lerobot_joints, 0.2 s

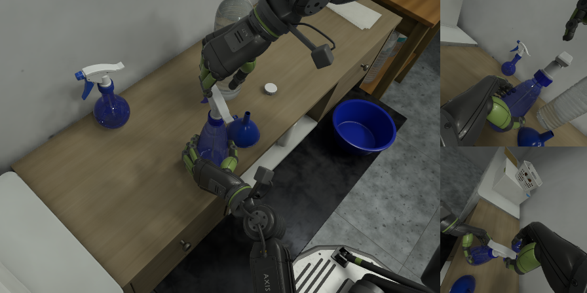R joints 109 6 -99 73 102 -51 -5, 541 117 256, 18 -7 -98, 35 94 -1, 20, tips 15 22 124, 15 71 125, 6 44 74, -10 40 66, -22 39 60. L joints 13 35 -38 112 -21 -36 139, 538 119 80, 61 -75 -26, -78 -63 0, 60, tips 15 -11 124, 21 -85 126, 4 -87 125, -12 -88 121, -27 -85 109. Torso joints 344. Camera 270 489 762, 31 -46 -83, -74 -67 9
{"right_j1.pos": 108.9, "right_j2.pos": 5.7, "right_j3.pos": -99.4, "right_j4.pos": 72.8, "right_j5.pos": 102.1, "right_j6.pos": -51.3, "right_j7.pos": -5.2, "right_grip.pos": 21, "right_thumb_x.pos": 15.0, "right_thumb_y.pos": 22.4, "right_thumb_z.pos": 124.4, "right_index_x.pos": 15.1, "right_index_y.pos": 71.0, "right_index_z.pos": 125.1, "right_middle_x.pos": 6.5, "right_middle_y.pos": 43.7, "right_middle_z.pos": 74.2, "right_ring_x.pos": -9.9, "right_ring_y.pos": 40.1, "right_ring_z.pos": 66.1, "right_little_x.pos": -21.6, "right_little_y.pos": 39.2, "right_little_z.pos": 59.8, "left_j1.pos": 12.6, "left_j2.pos": 35.4, "left_j3.pos": -37.7, "left_j4.pos": 111.5, "left_j5.pos": -21.2, "left_j6.pos": -35.5, "left_j7.pos": 138.6, "left_grip.pos": 63, "left_thumb_x.pos": 15.3, "left_thumb_y.pos": -11.3, "left_thumb_z.pos": 124.5, "left_index_x.pos": 21.1, "left_index_y.pos": -85.2, "left_index_z.pos": 125.5, "left_middle_x.pos": 4.4, "left_middle_y.pos": -87.5, "left_middle_z.pos": 125.1, "left_ring_x.pos": -12.2, "left_ring_y.pos": -88.1, "left_ring_z.pos": 121.5, "left_little_x.pos": -27.3, "left_little_y.pos": -84.8, "left_little_z.pos": 109.4, "t1.pos": 343.5}

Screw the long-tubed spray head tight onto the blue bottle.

{"right_j1.pos": 108.9, "right_j2.pos": 5.8, "right_j3.pos": -99.4, "right_j4.pos": 72.8, "right_j5.pos": 102.1, "right_j6.pos": -51.3, "right_j7.pos": -5.2, "right_grip.pos": 21, "right_thumb_x.pos": 14.5, "right_thumb_y.pos": 22.0, "right_thumb_z.pos": 124.6, "right_index_x.pos": 15.0, "right_index_y.pos": 71.3, "right_index_z.pos": 125.1, "right_middle_x.pos": 6.5, "right_middle_y.pos": 43.7, "right_middle_z.pos": 74.3, "right_ring_x.pos": -9.9, "right_ring_y.pos": 40.8, "right_ring_z.pos": 65.6, "right_little_x.pos": -21.4, "right_little_y.pos": 39.2, "right_little_z.pos": 59.9, "left_j1.pos": 12.6, "left_j2.pos": 35.4, "left_j3.pos": -37.7, "left_j4.pos": 111.4, "left_j5.pos": -21.0, "left_j6.pos": -35.6, "left_j7.pos": 138.6, "left_grip.pos": 47, "left_thumb_x.pos": 14.9, "left_thumb_y.pos": -30.5, "left_thumb_z.pos": 121.6, "left_index_x.pos": 20.8, "left_index_y.pos": -77.0, "left_index_z.pos": 125.4, "left_middle_x.pos": 4.1, "left_middle_y.pos": -81.2, "left_middle_z.pos": 124.3, "left_ring_x.pos": -12.0, "left_ring_y.pos": -84.0, "left_ring_z.pos": 121.5, "left_little_x.pos": -27.3, "left_little_y.pos": -84.8, "left_little_z.pos": 109.4, "t1.pos": 343.5}
